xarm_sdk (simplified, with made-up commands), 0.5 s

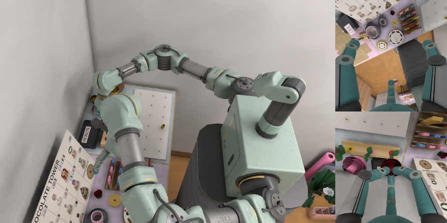R 571 -269 216, 1 0 -100, 44 90 1, 7, tips 0 -12 145, 10 6 145, -10 6 145. L 446 101 519, 0 0 -100, 0 -100 0, 142, tips 0 82 147, 71 -41 147, -71 -41 147. Base. Camera 381 515 1291, -6 -62 -78, -99 -4 11
right.set_servo_cartesian([571.2, -269.5, 215.7, 179.7, 0.3, 153.8])
right.set_gripper_position(45)
right.move_thumb(0.0, -11.7, 145.4)
right.move_index(9.9, 6.4, 145.1)
right.move_middle(-10.2, 6.0, 145.1)
left.set_servo_cartesian([445.9, 100.8, 519.0, 180.0, 0.2, 0.2])
left.set_gripper_position(850)
left.move_thumb(0.0, 82.0, 146.6)
left.move_index(71.1, -41.0, 146.5)
left.move_middle(-71.1, -41.0, 146.5)
base.move(0.0, 0.0, 0.0)

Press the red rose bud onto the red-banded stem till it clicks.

right.set_servo_cartesian([568.8, -270.8, 216.9, 180.0, -0.1, 153.9])
right.set_gripper_position(137)
right.move_thumb(0.0, 13.0, 129.7)
right.move_index(-19.9, -11.6, 119.7)
right.move_middle(19.7, -11.9, 119.8)
left.set_servo_cartesian([446.4, 99.3, 519.3, 180.1, 0.2, 0.2])
base.move(0.0, 0.1, 0.0)
